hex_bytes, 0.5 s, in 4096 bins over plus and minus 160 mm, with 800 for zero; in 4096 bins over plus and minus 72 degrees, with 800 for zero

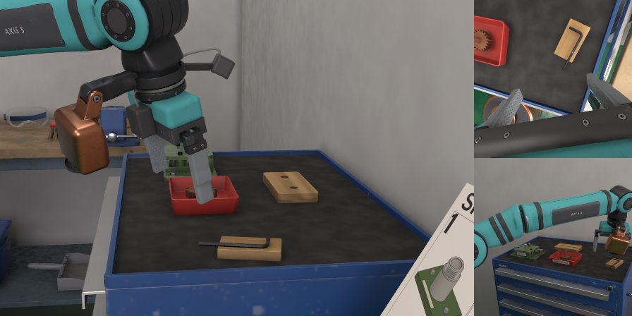R -72 207 778, 16 96 25, 56 11 -82, 110. Camera 1277, 0 23 97, 100 -1 0

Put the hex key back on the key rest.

7FD6875EF7057A64A8000
